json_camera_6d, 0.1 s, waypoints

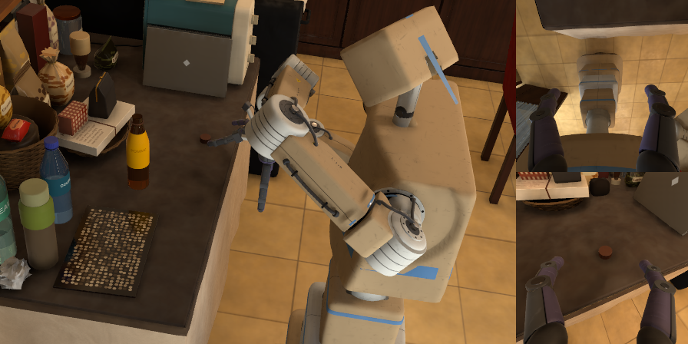R -102 -119 2114, -79 6 61, 51 -50 70, 118, tips 0 -68 147, 0 67 147. L 17 31 1609, -9 78 62, 13 -60 79, 126, tips 0 75 146, 0 -74 147. Camera 1292, 9 -78 -62
{"right": {"position": [-0.102, -0.119, 2.114], "rotation": [-0.351, -0.864, -0.360, 0.506, -0.499, 0.704], "gripper": 0.118, "thumb": [0.000, -0.068, 0.147], "index": [0.000, 0.067, 0.147]}, "left": {"position": [0.017, 0.031, 1.609], "rotation": [-0.987, -0.153, 0.050, 0.134, -0.604, 0.786], "gripper": 0.126, "thumb": [0.000, 0.075, 0.146], "index": [0.000, -0.074, 0.147]}}

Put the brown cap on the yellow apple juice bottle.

{"right": {"position": [-0.109, -0.112, 2.127], "rotation": [-0.351, -0.863, -0.364, 0.504, -0.502, 0.703], "gripper": 0.107, "thumb": [0.000, -0.061, 0.146], "index": [0.000, 0.061, 0.146]}, "left": {"position": [0.017, 0.030, 1.609], "rotation": [-0.987, -0.154, 0.050, 0.134, -0.605, 0.785], "gripper": 0.126, "thumb": [0.000, 0.075, 0.146], "index": [0.000, -0.074, 0.147]}}
